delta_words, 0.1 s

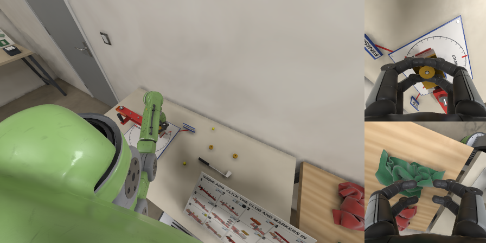R 652 654 -235, 0 100 0, -98 0 21, 28, tips 18 -22 130, 18 22 130, -18 22 130, -18 -22 130. L -142 691 469, -1 100 1, -86 -1 -51, 0, tips 19 3 131, 18 -7 132, -18 -3 131, -18 6 132. Base. Camera 849, 0 79 61, 100 0 0

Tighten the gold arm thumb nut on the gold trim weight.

R right 0 tipaway 0 open 1t500500500i500501500m500500500r500500500 L left 1 cw 2t499492494i500519488m500514490r500482489 B500500500
